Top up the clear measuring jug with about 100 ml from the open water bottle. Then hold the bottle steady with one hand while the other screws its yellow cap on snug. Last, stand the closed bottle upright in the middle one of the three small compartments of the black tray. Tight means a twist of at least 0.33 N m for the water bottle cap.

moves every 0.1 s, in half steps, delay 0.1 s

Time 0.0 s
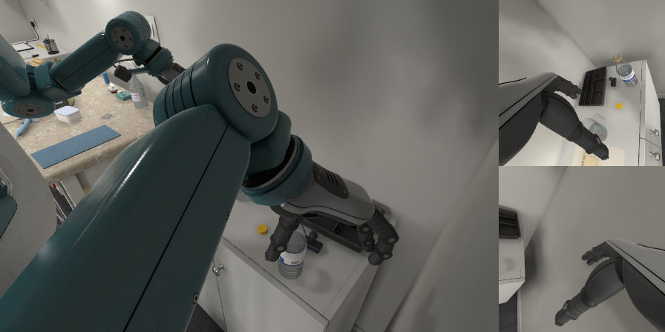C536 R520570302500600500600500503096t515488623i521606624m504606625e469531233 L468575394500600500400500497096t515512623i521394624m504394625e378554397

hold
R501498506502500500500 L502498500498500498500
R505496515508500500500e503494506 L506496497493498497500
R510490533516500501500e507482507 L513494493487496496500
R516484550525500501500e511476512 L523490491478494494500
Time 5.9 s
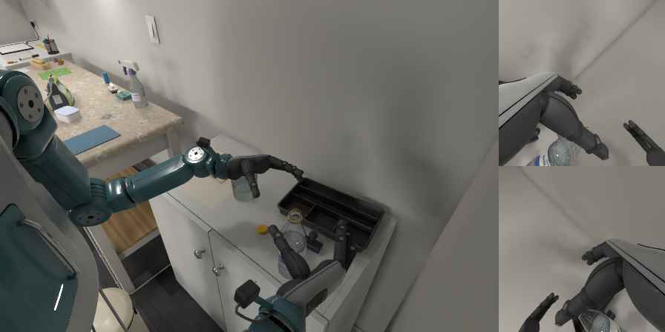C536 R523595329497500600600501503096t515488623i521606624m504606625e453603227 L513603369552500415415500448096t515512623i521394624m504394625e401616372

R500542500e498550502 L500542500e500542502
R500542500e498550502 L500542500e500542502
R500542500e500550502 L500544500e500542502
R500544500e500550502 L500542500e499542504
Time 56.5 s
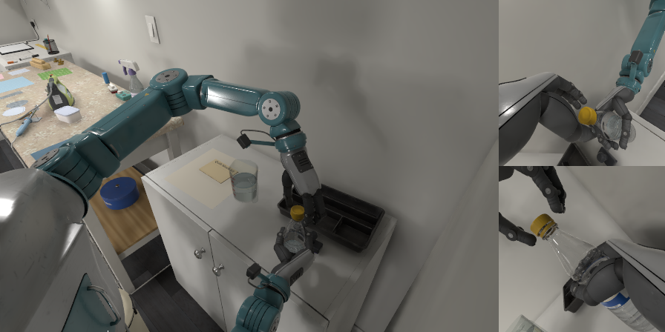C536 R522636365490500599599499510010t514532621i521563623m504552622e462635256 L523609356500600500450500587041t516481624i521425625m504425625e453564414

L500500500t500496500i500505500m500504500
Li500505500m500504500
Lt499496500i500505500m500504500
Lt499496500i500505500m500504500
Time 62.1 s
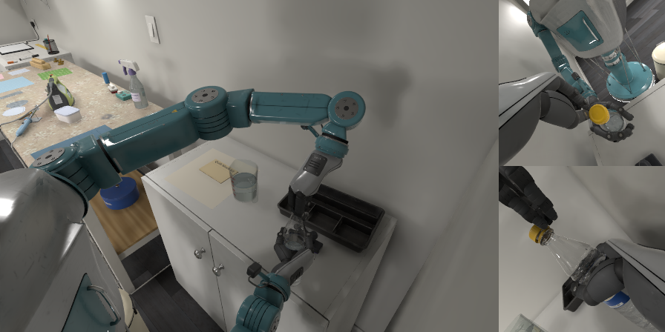C536 R522636365490502599599500510009t514533621i520564623m504551622e462634256 L526609356500600500565500576000t515451621i524448624m504450624e478566389

L500472500500496500500t500523503i498481502m499478503
L500470500500486500500t500530504i501476502m499474503
L499478504500476500500t500531503i500479502m500481501
L499490506500468500500i499487500m500488499
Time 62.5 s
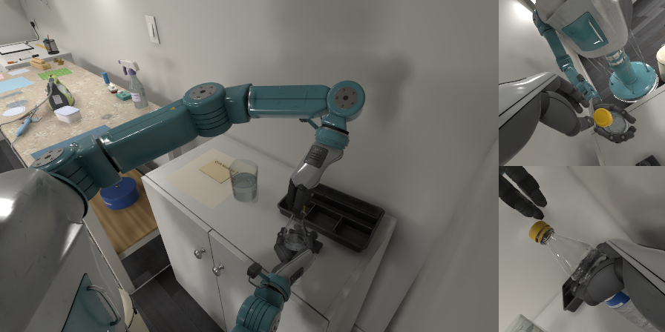C536 R522636365490501599599500510009t514533621i520564623m504551622e462634256 L526603356500600500557500582036t515477625i523426626m504426627e476564391

L499498506500462500500m500495499
L499500506500460500500
L497500507500460500500t501500500i499500499e469494539
L497500507500462500500
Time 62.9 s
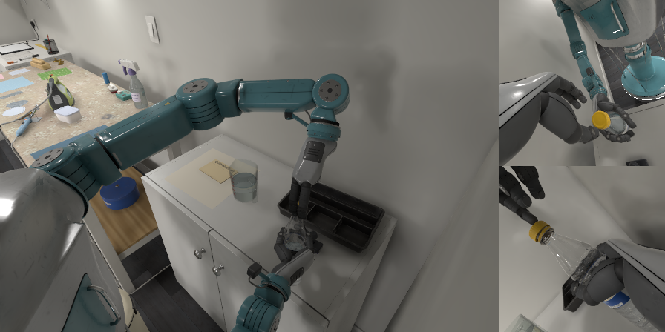C536 R522636365490501599599500510009t514533621i520564623m504551622e462634256 L525603358500600500533500595049t515485624i521421626m504422626e470564399

L498500509498460500500i500501500
L500500508498460500500
L500500508500460500500
L499500506500462500500
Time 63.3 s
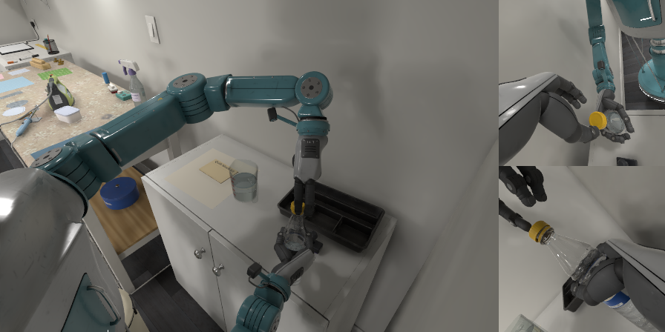C536 R522636365490501599599500510009t514533621i520564623m504551622e462634256 L525603359500600500504500600048t515484624i521422626m504422626e464564406

L497500507500462500500e465492529
L497500507500460500500
L499500506500460500500
L499502506500460500500
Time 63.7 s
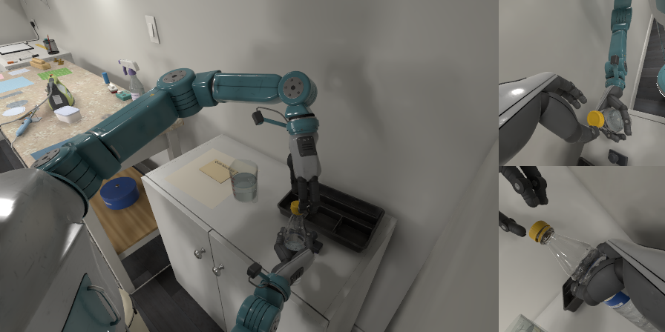C536 R522636365490501599599500510009t514533621i520564623m504551622e462634256 L524603360500600500476500597048t515484624i521422626m504422626e457563411

L500500508500462500500
L498500509500464500500
L499500506500470500500
L499500504500480500500
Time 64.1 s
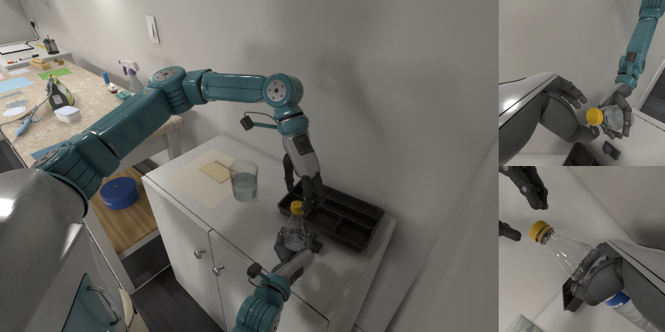C536 R522636365490501599599500510009t514533621i520564623m504551622e462634256 L524603362500600500452500588048t515484624i521422626m504422626e452563415

L500500502500488500500
hold
hold
L503508495
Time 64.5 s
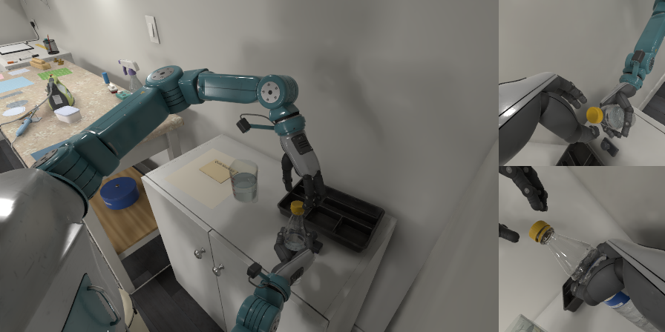C536 R522636365490501599599500510009t514533621i520564623m504551622e462634256 L524603362500600500447500585048t515484624i521422626m504422626e451563415

L506518491
Rt503515495i500490497m500499500 L508528490e506504497
L507532493e506502497
L504524489
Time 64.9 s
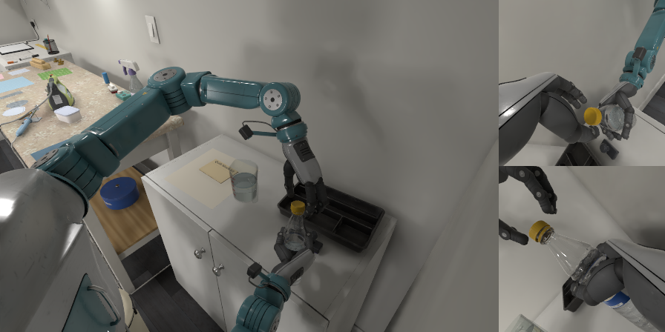C536 R522636365490501599599500510009t515533621i521563622m504551623e462634256 L525608360500600500447500585048t515484624i521422626m504422626e452563415

L501516485
Ri500492498 L501508484
L503502483
L502500481
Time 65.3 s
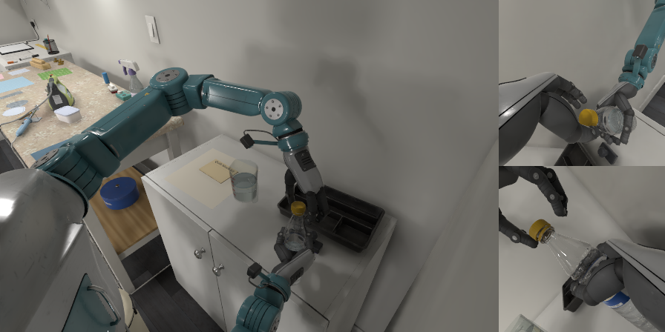C536 R522636365490501599599500510009t515533621i521563622m504552623e462634256 L526610357500600500447499585049t515486624i521422626m504422626e453563414

L502500479
L500500482
L501502485
L495500495t501495501
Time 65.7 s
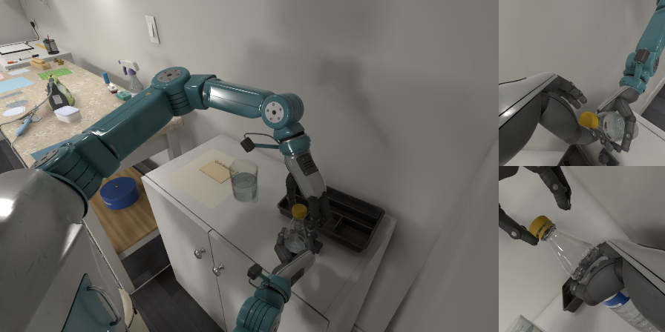C536 R522636364490501599599501510009t516533621i521563622m504552623e462635255 L526610354500600500448499585052t514489624i521422626m504422626e455563413

L491500504t501494501
L487498509t502493500
Ri499493499m500497499 L487496509t502494500
L491498506
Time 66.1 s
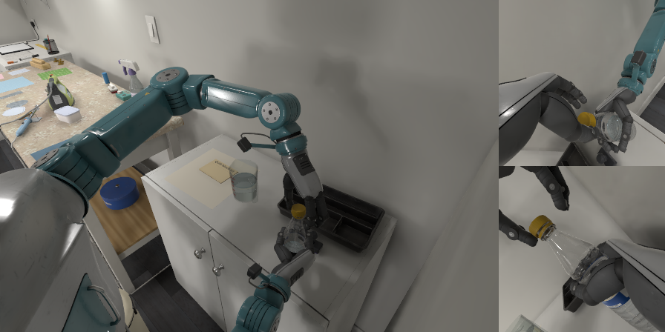C536 R522636365490501599599500510009t516533621i521563622m504552623e462634256 L523609355500600500448500585047t515484625i521422626m504422626e453563414

hold
Lt500501500
Lt499502500
hold
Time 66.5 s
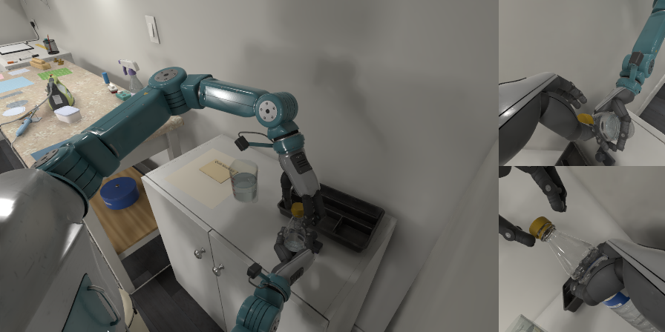C536 R522636365490501599599500510009t516533621i521564623m504551623e462634256 L523609355500600500447500585046t516483625i521422626m504422626e452563415

L500500502498500500500t499498500i500501500m500501500
R500504500 L501500506494496501500t500492498i500505499m500503499
L502500510490492502500t500497500i500502500m500502500
R500506502 L502498512486490503500t500493498i500505499m500503499
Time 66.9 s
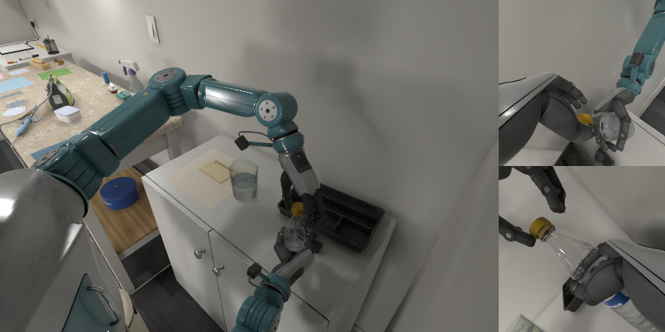C536 R522636365490501599599500510009t516533621i521564623m504551623e462634256 L523609356499600497445502584040t516479624i521425625m504424625e451564415

Rt500514496i500491498 L502498512486490503500t500502500i500500501m500501500
R500508500 L502500510488492502500
L502500508492494502500t499504501
hold
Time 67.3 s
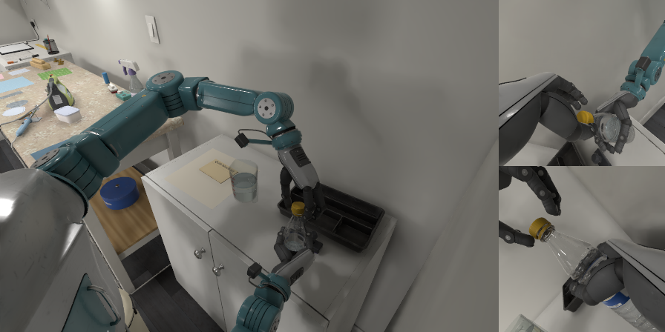C536 R522636365490501599599500510009t516533621i521563623m504551623e462634256 L523609358498599488440508580041t515481624i521425626m504425625e449566417

R500508500 Lt500501500i500500499
L502502500
hold
hold
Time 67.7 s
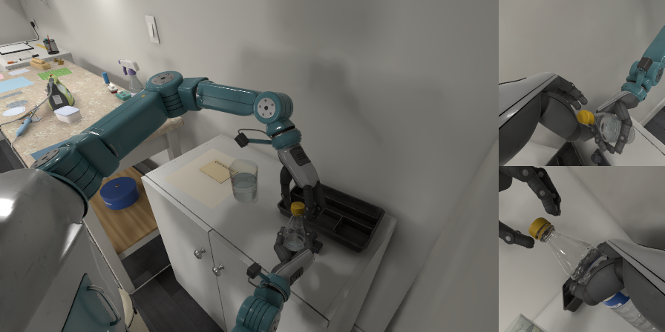C536 R522636365490501599599500510009t516533621i521563623m504551623e462634256 L523609358498599488440508580042t515482624i521425625m504425625e449567417

hold
L501500504498500500500t500495500i500504500m500505500
L500502508496500499500
L499502506496500499500
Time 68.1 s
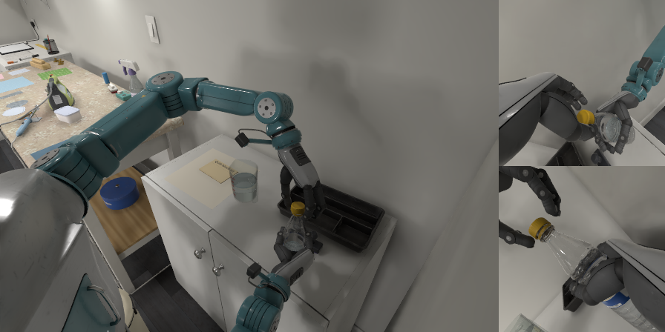C536 R522636365490501599599500510009t516533621i521563623m504551623e462634256 L523609358498599487440510579036t515479624i521428625m504428625e448567418

Lt500496500i500504500m500505500
Rt499515496 Lt500497500i500504500m500505500
Lt500497500
Lt500502500i500504500m500505500
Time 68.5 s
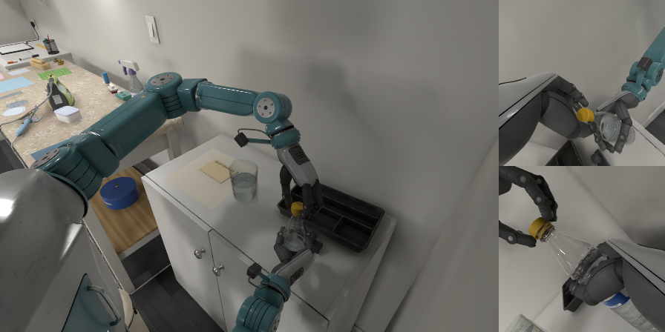C536 R522636365490501599599500510010t516532622i521563623m504551623e462634256 L523609358498599486440511579029t515476624i521432625m504433625e448567418

Li500504500m501500500
hold
Li500504500m500499500
Li500504500
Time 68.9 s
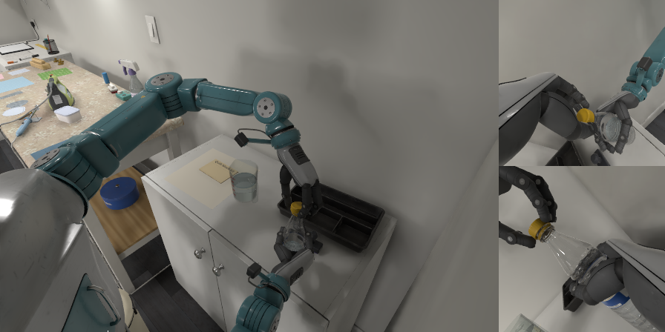C536 R522636365490501599599500510010t516532622i521563623m504551623e462634256 L523609358498599486440511579029t515478624i521436625m505433625e448567418

Li500504500
Lt500499500i499500500
Lt501490499i499504499m500503499
Lt501484497i499507497m500505498
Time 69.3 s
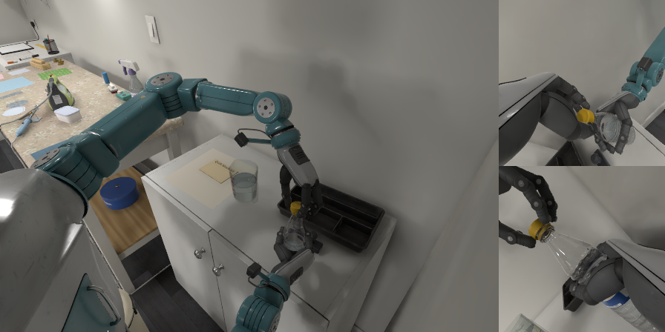C536 R521636365490501599599500510010t516532622i521563623m504551623e462634256 L523609358498599486440511579027t515478624i521438625m504434625e448567418

Lt501486497i500508497
Lt501485496i500510496m500506498
L502500502500508500500t501481495i500513496m501507498
L503500504500524498500t501480495m501508498
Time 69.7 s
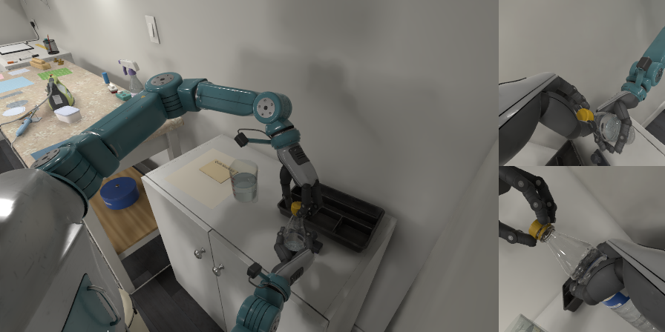C536 R522636365490501599599500510010t516532622i521563623m504551623e462634256 L523609358498599486442511581023t516475624i521439624m504435625e448568418

L503500504499536494500t501479494i499513496e518502490
L503502504499540494500t500478493i499513495
Rt499516495m500499499 L503502504499540494500t499477493i498515494m500508497
L505502503499540494500t497474491i499517493m500508496
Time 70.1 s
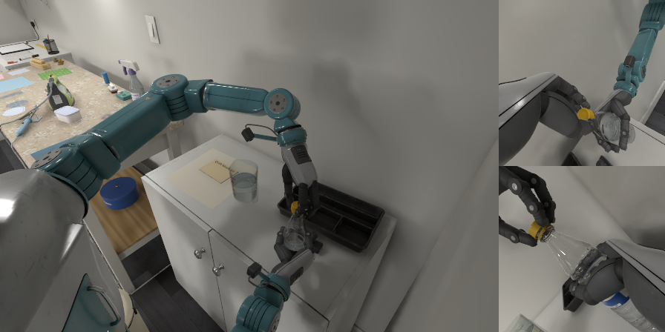C536 R522636365490501599599500510010t516532622i521563623m504551622e462634256 L523609359498599485466513593021t520474624i521439625m504437625e453569415

L503502504499532496500t496472490i499519492m500509496
L502500502500518498500t494473490m501508497
L502500502t492473490
hold
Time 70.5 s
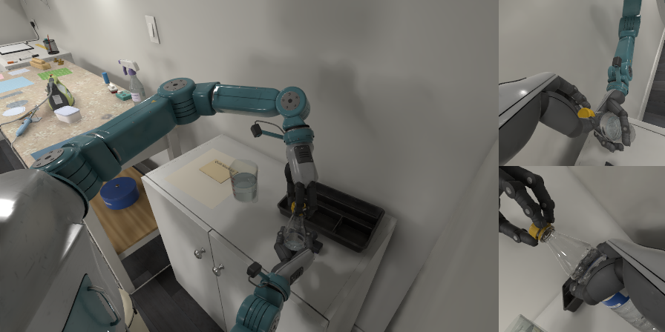C536 R522636365490501599600500510010t516532622i521563623m504551622e462635256 L524609359498599485480514597019t523472624i523439625m504437625e456569413

Lt490474490
hold
L504500501502512498500
L504500501501526496500
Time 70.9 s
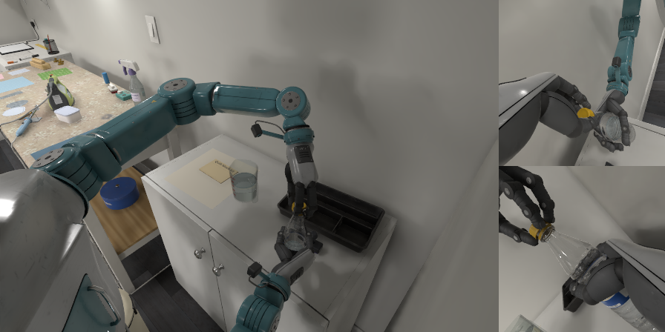C536 R522636365490501599600501510010t516533622i521564623m504551622e462634256 L524609359498599485482514597019t522472624i523440625m504436625e457569413

L506500501499532494500t489475491m501510496
L506500501499534494500i497515494e530500476
L506500501499534496500
L506500501501532496500t488477491
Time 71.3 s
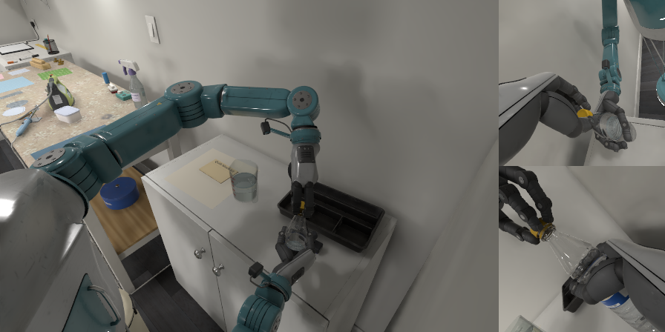C536 R522636365490501599599501510010t517533622i521565623m504551622e463634256 L524609359498599485505515599016t522470623i521441625m503436625e463570408

L506500501501520496500t487477491i499517493m501511495
hold
Rt496514495i499489497 Lt487479491i500514494m502512495
hold
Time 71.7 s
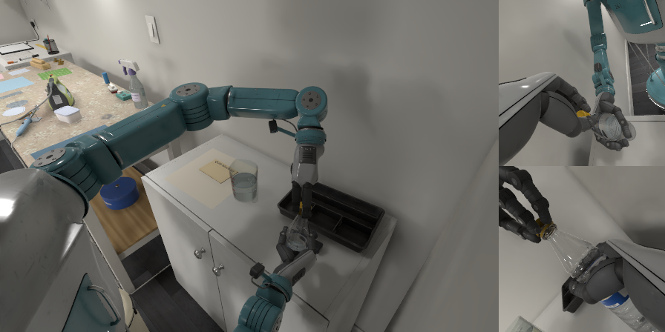C536 R523636365490501599599502510010t518534622i521566623m504552622e463634256 L524610359498599485514515598012t519468623i521446623m504436625e465570406

Lt488480491i499510495m501513494
L504498499t495490497i499502499m500507497
L500498500t501501501i500496502m499501500
Rt494513495 L498498498t501502501i500495502m499500500
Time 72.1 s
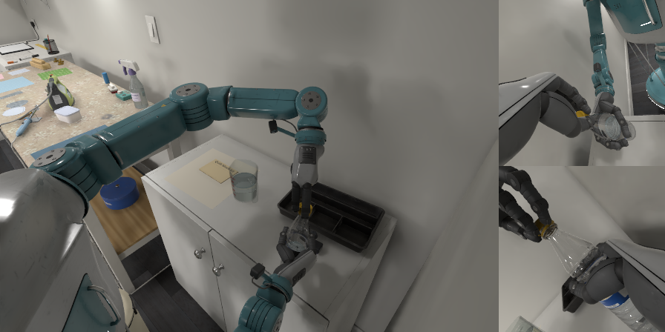C536 R523636365489501599599502510009t518534622i520565623m504552622e463634255 L524610359498599485514515598012t518468623i521448622m504434625e464570407

Lt501502500i500496501m500499500
L500500498t500502499i500496500m500499499
Lt499503499i500495500m501498499
L502496500t498511501i500483502m501492500
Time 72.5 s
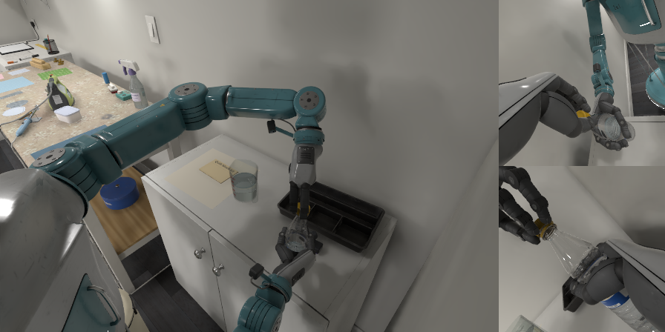C536 R522636365489501599599502511009t516534621i520565622m504552622e463634255 L523610359498599486515515598017t520470623i521445622m503432625e464570407

L504488501t496517501i500476502m501486500
L505480503t495520501i500474501m500488500
L503472504t495514500i500487501m500493500
L501470504t498504500i500496501e503480495
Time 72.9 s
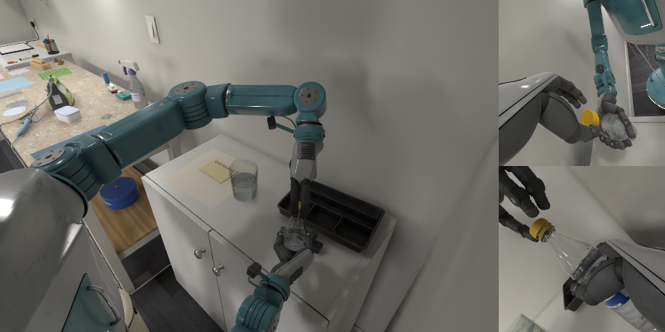C536 R521636365490501599599501510009t514533621i521563622m504551622e462634256 L524606360498599485515515598056t516489624i521418625m504420625e464569407

L501476504t500498500
L501484504t500496500i500502500
hold
hold
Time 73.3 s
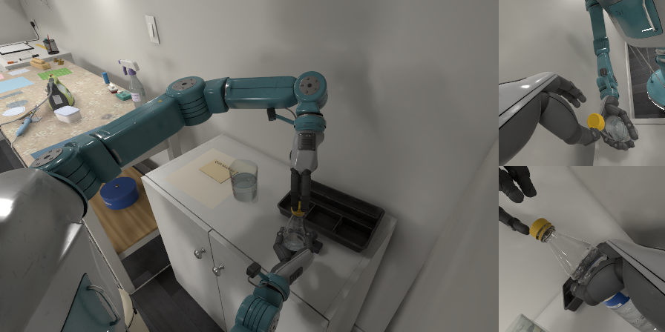C536 R521636365490501599599501510009t514533621i521563622m504551622e462634256 L524602360498599486514515598053t515487624i521420625m504419625e464566406

L502502500
hold
hold
hold
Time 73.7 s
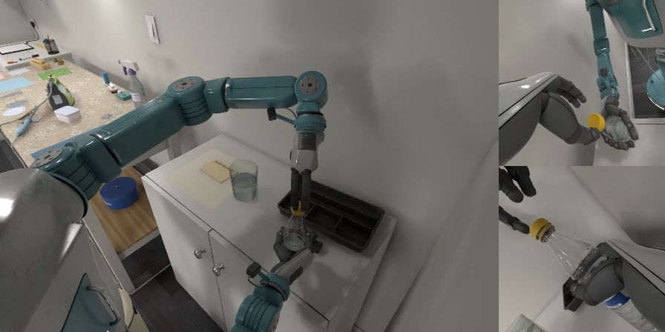C536 R521636365490501599599501510009t514533621i521563622m504551622e462634256 L524602360498599486514515598053t515487624i521420625m504419625e464567406

hold
L502502502
hold
hold
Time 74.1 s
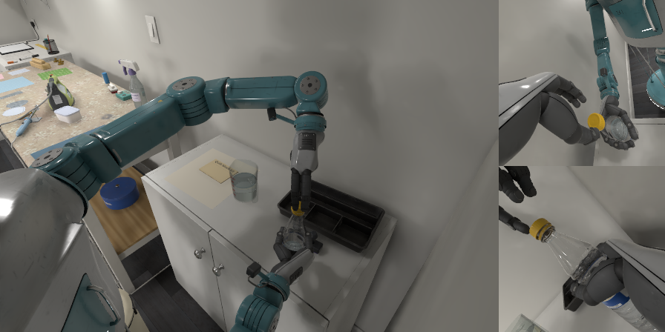C536 R521636365490501599599501510009t514533621i521563622m504551622e462634256 L524602360498599486514515598053t515487624i521420625m504419625e464567406

hold
Li499498500m500501500
Lt500506501i498492501m500510497
Lt500515501i496484501m501529479
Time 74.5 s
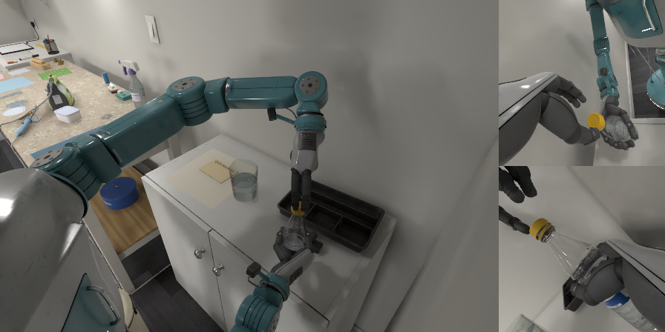C536 R521636365490501599599501510009t514533621i521563622m504551622e462634256 L524602360498599486514515598054t515488624i520418626m504421625e464567406

Lt501519501i496481500m502535460
Lt501518499i496483498m502526455
Rt498515495 Lt500512498i497490498m501510473
Li499495498m501503489
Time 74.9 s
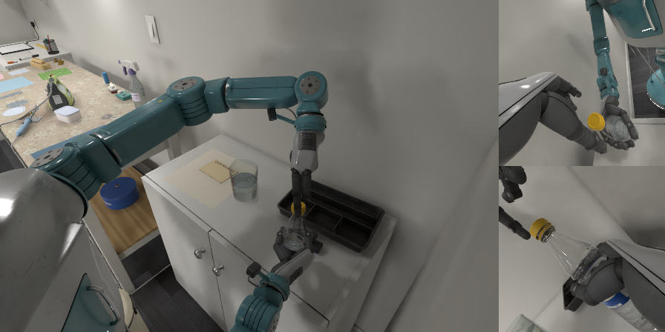C536 R521636365490501599599501510009t514533621i521563622m504551622e462634256 L524602360498599486514515598068t515509624i516396624m506456580e464567406

Lm500500495
hold
Lt500501500
hold
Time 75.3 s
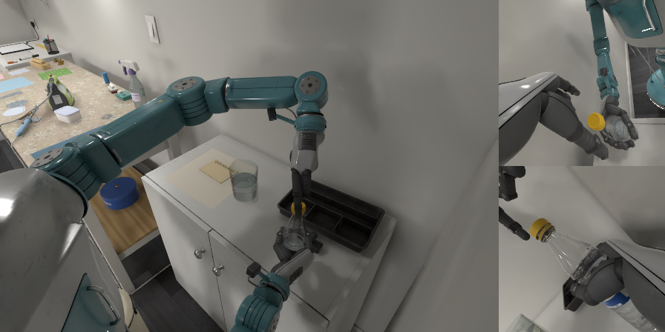C536 R521636365490501599599501510009t514533621i521563622m504551622e462634256 L524602360498599486514515598072t515512623i516394623m506456575e464567406

hold
L502502500500496502500t500497501i499508502
L502502500500490502500t500492502i499514502
L502504502498484502500t500487501i499517501
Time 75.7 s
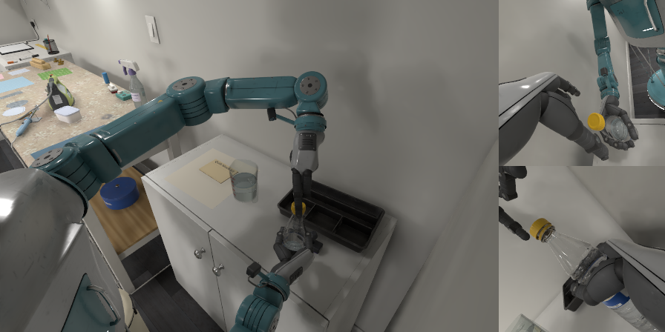C536 R521636365490501599599501510009t514533621i521563622m504551622e462634256 L524602360498599486511514598066t515510624i515401625m506456575e464567407

L503506504499476504500t500488500i500513500
L503508504499472506500t500490500i500511500
L502506502501470506500t500490499i500513500
L502506502501470506500t500487500i500512500
